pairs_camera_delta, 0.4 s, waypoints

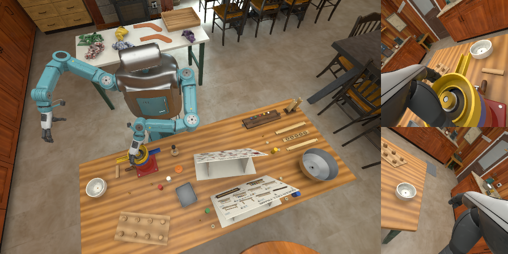R -780 21 1033, 2 49 87, -18 86 -48, 96, tips 15 -27 114, 21 121 115, 4 122 116. L -326 164 1073, -3 48 88, 31 -83 46, 96, tips 15 19 119, 21 -113 121, 4 -109 124. Base. Camera 1233, -2 -49 -87

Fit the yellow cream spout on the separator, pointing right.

R: position x=+0 y=+0 z=+0 thumb thumb_x=+0 thumb_y=+0 thumb_z=+0 index index_x=+0 index_y=+0 index_z=+0 middle middle_x=+0 middle_y=+0 middle_z=-1 | L: position x=+1 y=+2 z=+2 rotation rx=+0.0 ry=+0.0 rz=+0.0 thumb thumb_x=+2 thumb_y=-5 thumb_z=+2 index index_x=-1 index_y=+11 index_z=+4 middle middle_x=+0 middle_y=+5 middle_z=+1 | base forward=+0 left=+1 turn_left=+0.0
